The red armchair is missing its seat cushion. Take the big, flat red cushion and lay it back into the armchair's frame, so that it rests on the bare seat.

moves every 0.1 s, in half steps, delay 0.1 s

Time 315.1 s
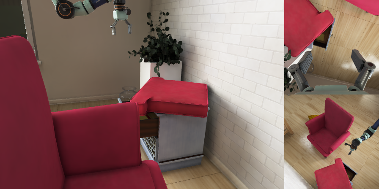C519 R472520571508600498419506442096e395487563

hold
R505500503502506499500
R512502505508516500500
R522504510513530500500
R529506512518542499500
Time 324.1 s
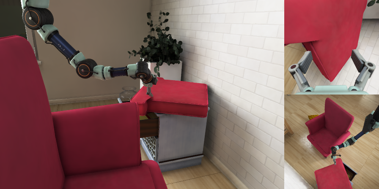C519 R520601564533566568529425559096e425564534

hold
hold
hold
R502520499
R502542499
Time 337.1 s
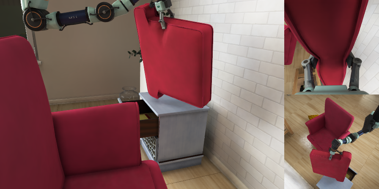C519 R538504557535593515572463559065e453491546

R502494501
hold
hold
hold
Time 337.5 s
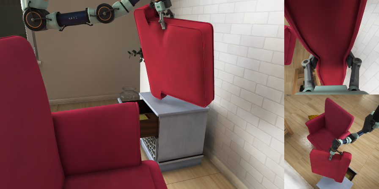C519 R538504557536592515571463559065e453491546

hold
hold
hold
hold
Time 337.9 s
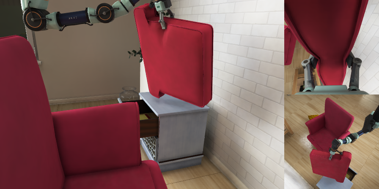C519 R538504557536592515571463559065e453491546

hold
hold
hold
hold
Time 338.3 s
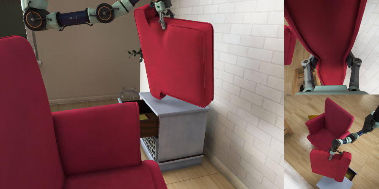C519 R538504557536592515571463559065e453492546

hold
hold
hold
R503490489503504497500
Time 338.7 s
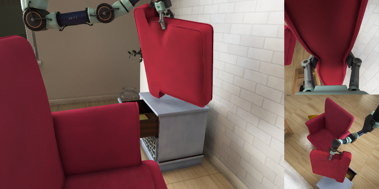C519 R538504557536592515571463559065e453491546

R501488477503510497500
R501486462505516496500
R501486454505522496500
R500482442503526497500
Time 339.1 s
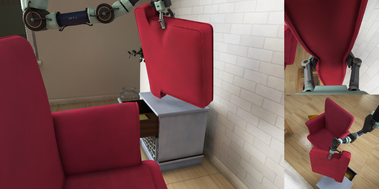C519 R538503552537592513576462553065e453492543

R499480434503530497500
R497478428503532497500
R497480426501534496500
R499478425501534496500
